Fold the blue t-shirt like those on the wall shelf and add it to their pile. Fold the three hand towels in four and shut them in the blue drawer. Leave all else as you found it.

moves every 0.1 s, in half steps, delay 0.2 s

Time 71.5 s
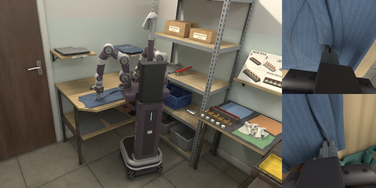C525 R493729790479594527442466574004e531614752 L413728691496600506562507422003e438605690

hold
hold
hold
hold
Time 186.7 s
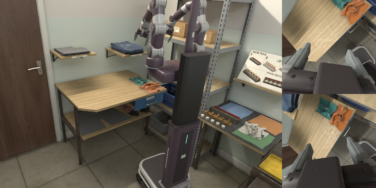C525 R560584736475585546594533490090e610503658 L504586694483587547592531477092e531502609

R506496495515472489503 L486500482514476488500
R506496495515470489500 L484502481515476486500
R507498493515470489500 L484502481514476488500
R506496492518470488500 L484500481514476488500
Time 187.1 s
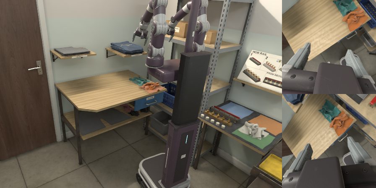C525 R562583735472582550596525514093e611501656 L501587691482583553597523497092e532501605

R506498492517472490500 L486498482514476488500
R507498493515472489500 L484500481514478488500
R507496493515472489500 L484500481514478488500
R506496492517472487500 L484500481514476488500
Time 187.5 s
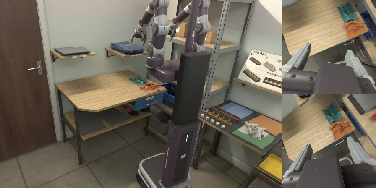C525 R563583733466577553591513539093e614501653 L497587687480578559598511518092e534502602

R505496493515472489500 L486502482514476488500
R503498495511476491500 L488500486513482489500
R504500498509484494500 L490500490507488493500
R503500500505492496500
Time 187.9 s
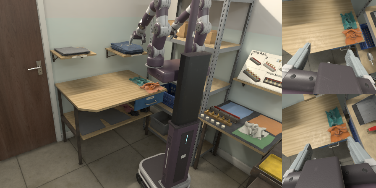C525 R564582732462575554584502555093e615502650 L495587684477575562595502532092e536502599

Re499494502 L498500499501498498500e499502502
L500500500e502506497
R500500500
hold
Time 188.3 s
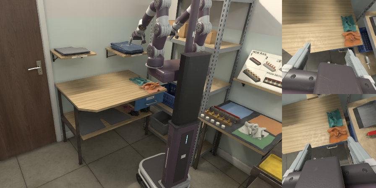C525 R564582732462574555582500558093e615502650 L494587683477574563594500535092e536502599

hold
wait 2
L500500500
R500502500
L500500500
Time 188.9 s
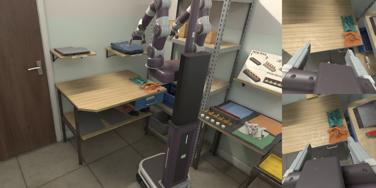C525 R564582732462574555582500558093e616502650 L494587683477574563594500535092e536503599

hold
hold
hold
R501502498 L500502500
R500508500e499504502 L500508500e499508502
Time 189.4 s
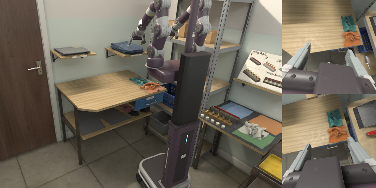C525 R564583732462574555582500558093e615502650 L494587683477574563594500535092e536503599

R500514500e499512502 L500516500e500516500
R500522500e500522500 L500522500e501524498
R500528500e500530500 L500528500e501530498
R500534500e500536500 L501534498e500536500
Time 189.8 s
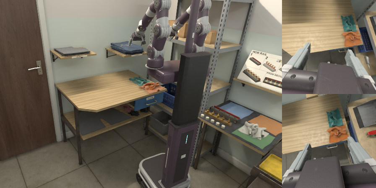C525 R564585732462574555582500558093e615504651 L494590683477574563594500535092e536506599

R501540498e499540502 L501540498e500540500
R501546498e498542503 L500548500e498542503
R500550500e498544503 L500550500e497544505
R500548500e499546502 L500550500e498544503
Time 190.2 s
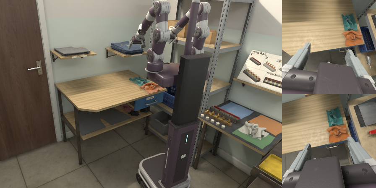C525 R564593732462574555582500557093e615513651 L494598683477574563594500535092e536514600

R500546500e500546500 L500546500e500546500
R501546498e500546500 L501544498e500546500
R501544498e500546500 L501542498e501544498
R501544498e500546500 L501546498e500546500
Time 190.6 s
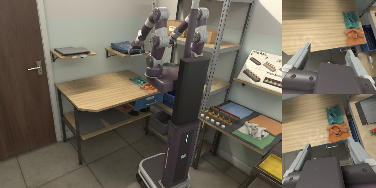C525 R564604732462574555582500558093e615522651 L494608684477574563594500535092e536524600

R501544498e500546500 L500546500e500546500
R500544500e500546500 L500544500e500546500
R500544500e500546500 L500544500e500546500
R500546500e500546500 L501546498e500546500
